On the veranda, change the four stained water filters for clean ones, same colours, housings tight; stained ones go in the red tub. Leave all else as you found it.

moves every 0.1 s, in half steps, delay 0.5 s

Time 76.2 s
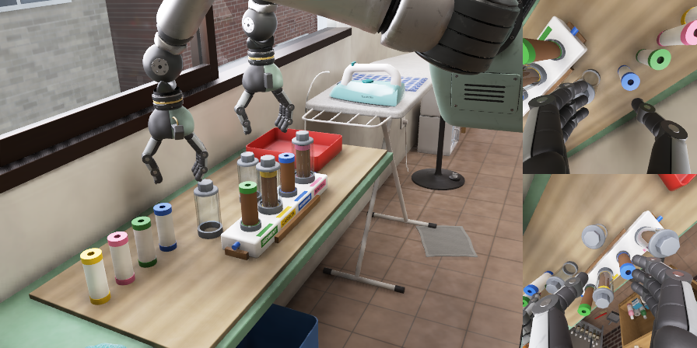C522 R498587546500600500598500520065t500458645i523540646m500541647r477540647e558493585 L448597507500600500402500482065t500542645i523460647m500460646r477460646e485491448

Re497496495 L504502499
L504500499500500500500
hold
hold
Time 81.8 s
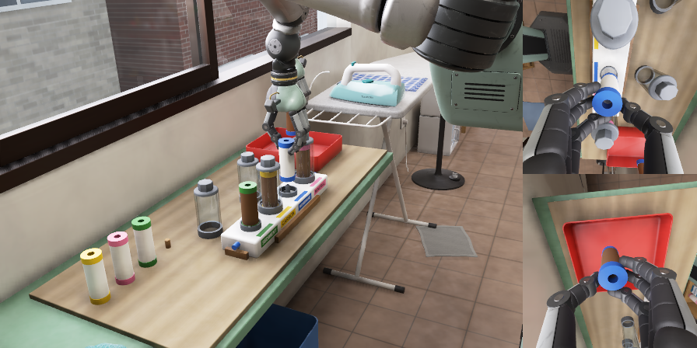C522 R515602636500600500588500452026t500482643i523522646m500525647r477502640e580504607 L508598544500600500412500548025t500518643i523478647m500476647r477497640e497494477

L502500494
Lt500473487i500524490
L500500494
hold
L501498496
Rt500527487
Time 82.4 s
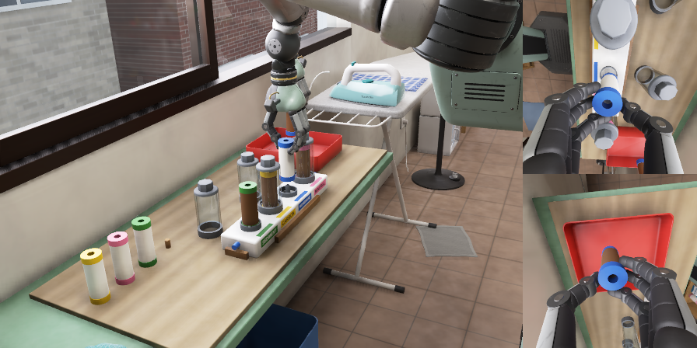C522 R515602636500600500588500452026t500482643i523522646m500525647r477502640e580504607 L508598544500600500412500548025t500518643i523478647m500476647r477497640e497494477

R501502496 L501500498498500499500
R501508496 L501504498494500498500
R503520497 L501508496494500498500
R503536497 L503512497496500499500
R503548497 L501516496
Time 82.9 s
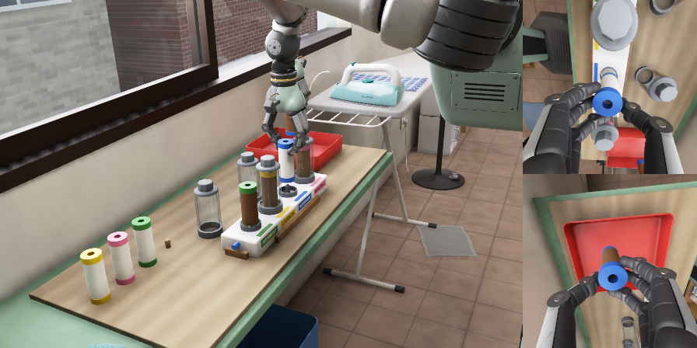C522 R514602636500600500588500452026t500482643i523522646m500525647r477502640e580504607 L508598543500600500412500548025t500519644i523478647m500476647r477497640e496494477

R501546496e483548495 L501518496e501510504
R502538494e485544493 L501520496e502514507
R503526497e485528493 L501522496e503510505
R501512496e488514492 L501524496e502524509
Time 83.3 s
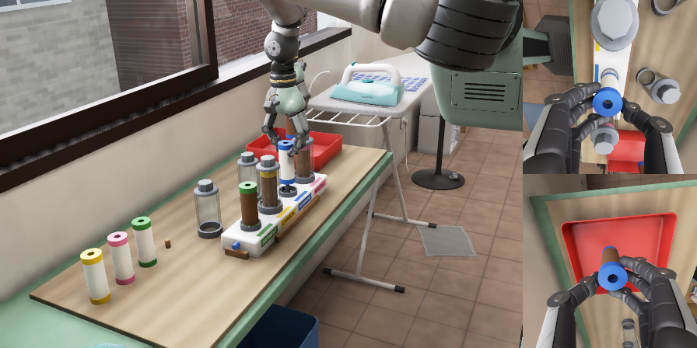C522 R515605636500600500588500452026t500482643i523522646m500525647r477502640e580505607 L508599543501600496412502548025t500519644i523478647m500476647r477497640e497495479

Re492506493 L501524496e500524508
L501520496
hold
hold
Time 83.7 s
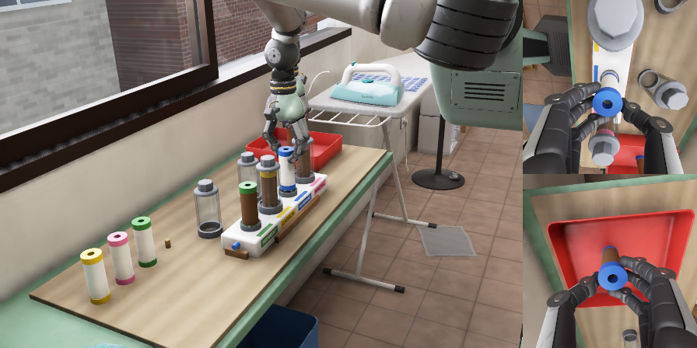C522 R514615635500600500588500452026t500482643i523522646m500525647r477502640e578513607 L508604543501600496412503548025t500519644i523478646m500476647r477497640e498497480

hold
R501492496t500527488i500476490m500472489
hold
Lt500474488m500528488
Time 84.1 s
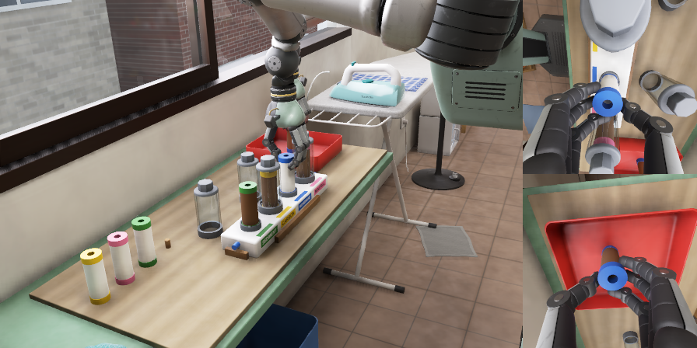C522 R514616635500600500588500452026t500481643i523522646m500525647r477502640e578514607 L508607543501600496412503548025t500519644i523479646m500476647r477497640e497500481

hold
R501492496
hold
hold
hold
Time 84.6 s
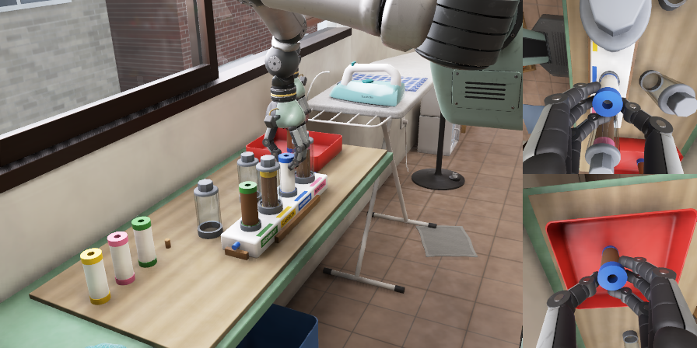C522 R514615635500600500588500452026t500481644i523521646m500525647r477502640e578513607 L508607543501600496412503548025t500519644i523479646m500476647r477497640e497500481

hold
R502508499500502500500t500516494i500487495m500484495 Lt500485495i500514496m500516495
R502514499t500502500i500499500m500498500 L501502496t500499500i500501500m500502500
R502508499500502500500t500499500i500501500m500501500r500501500 L501500496t500501500i500499500m500499500r500499500
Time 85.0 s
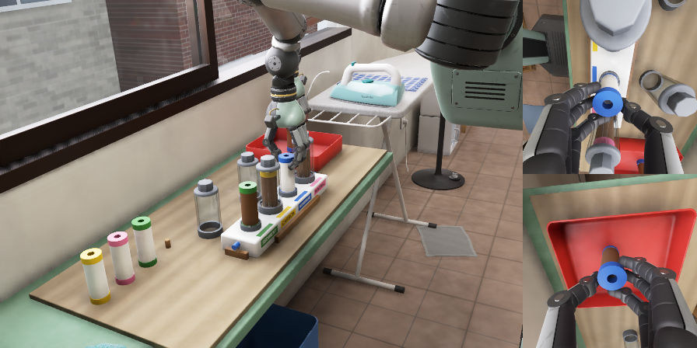C522 R514615635500600500588500452026t500481644i523521646m500524647r477502640e578513607 L508607543501600496412503548025t500519644i523479646m500476647r477497640e497500481

R501504496501504498500 L501500496
Rt500499500i500501500m500501500r500502501 L501498496t500500499i500500499r500498500
R501500496500502500500 L501496496t500500499i500499500m500499500
R503496497t500496500i500504500m500504500r500505501 L501492496t500504500i500496500m500496500r500495501
R503490497500502500500t500490499i500509500m500507499r500517503 L501488496t500510501i500492500m500492500r500484504
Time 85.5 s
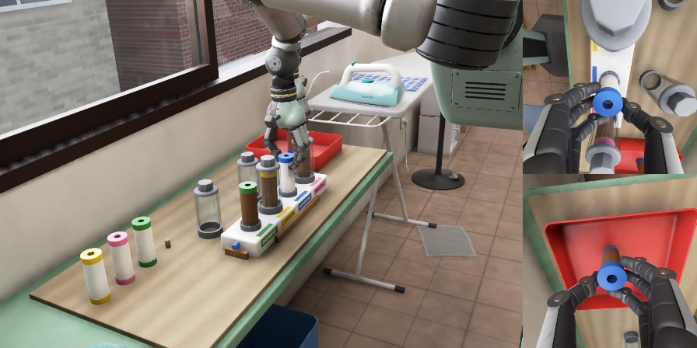C522 R514616635500600500587500451027t500480644i523522646m500525647r477502640e578514607 L508607543501600496412503548026t500520644i523478647m500475647r477497640e497500481

R503476497t500487499i500511500m500509499r500524504 L501476496t500514501i500490500m500490500r500476505
R501458496t500487500i500512500m500510499r500525504 L499460496t500514501i500489500m500489500r500475505
R501424496t500488501i500511500m500511500r500521503 L492428491t500513501i500489500m500489500r500478503
R500394492t500491500m500507500r500514501 L480406482t500509500i500493500m500493500r500486501
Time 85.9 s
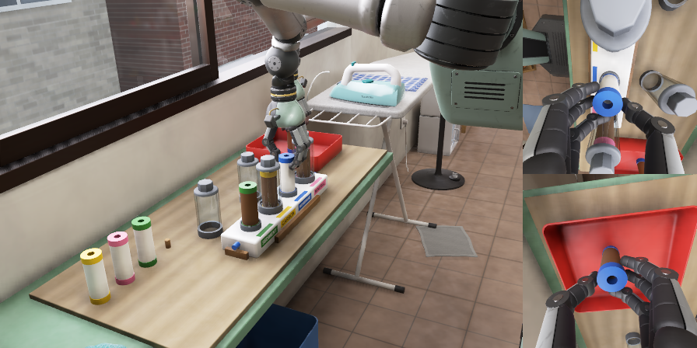C522 R514617635501600500586499449031t500478645i523524646m500527647r477504641e577515607 L508607543501600496412503548030t500522644i523476647m500474647r477496640e497500481

R497382470t500494500i500504500 L448422457502500501500t500505500i500497500m500497500r500492500
R492394441500500500500i500500501m500499500r500504500 L418456432m500501500
R480432406i500499500e500448487 L399482418m500502500e468482426
R475476382m500498500e486466483 L397494419502500501500e473490429
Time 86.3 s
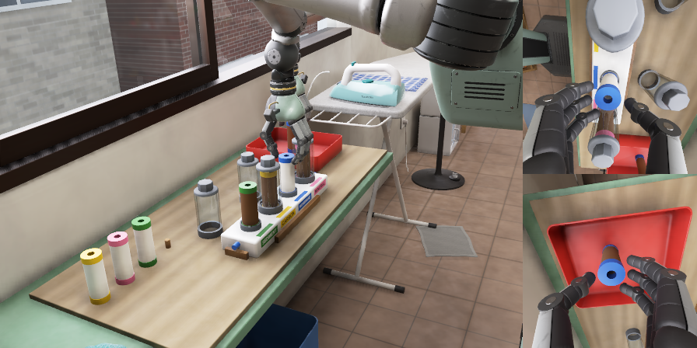C522 R514612635501600500586499449050t500467644i523535646m500536646r477525645e578512607 L508602543501600496412503548051t500533645i523467647m500464647r477475646e497497480

R474494369500498500500i500499500e477480480 L394500420e474496432
R474498369e468482476 L396500421
R476498370e457484468 L399498420
R476498370498498499500 L399498420502500501500
